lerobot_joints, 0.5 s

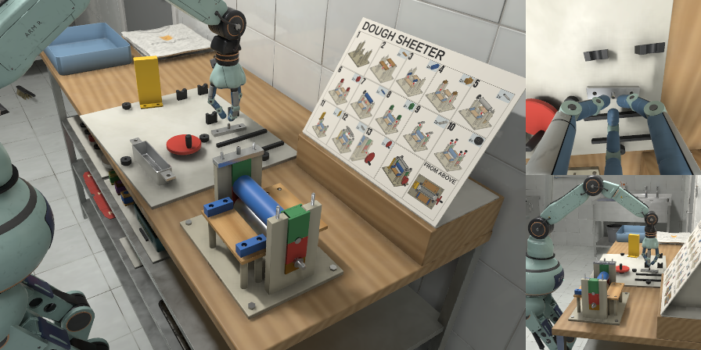R joints -6 40 78 -1 54 41, 578 61 65, 0 0 -100, 83 -56 0, 13, tips 0 -14 147, 12 7 147, -13 7 146. Torso joints 280. Base. Camera 13 -978 660, 46 69 -56, 84 -54 2
{"j1.pos": -5.9, "j2.pos": 40.4, "j3.pos": 78.1, "j4.pos": -1.2, "j5.pos": 53.9, "j6.pos": 40.9, "grip.pos": 9, "thumb_x.pos": 0.0, "thumb_y.pos": -14.0, "thumb_z.pos": 146.6, "index_x.pos": 12.4, "index_y.pos": 7.4, "index_z.pos": 146.5, "middle_x.pos": -12.7, "middle_y.pos": 7.1, "middle_z.pos": 146.2, "t1.pos": 280.0, "forward.pos": 0.0, "left.pos": 0.0, "turn_left.pos": 0.0}

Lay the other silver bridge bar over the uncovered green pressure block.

{"j1.pos": -5.5, "j2.pos": 42.4, "j3.pos": 79.0, "j4.pos": -0.5, "j5.pos": 50.8, "j6.pos": 40.1, "grip.pos": 9, "thumb_x.pos": 0.0, "thumb_y.pos": -14.1, "thumb_z.pos": 146.6, "index_x.pos": 12.3, "index_y.pos": 7.4, "index_z.pos": 146.5, "middle_x.pos": -12.4, "middle_y.pos": 7.2, "middle_z.pos": 146.2, "t1.pos": 280.0, "forward.pos": -0.1, "left.pos": 0.0, "turn_left.pos": 0.0}
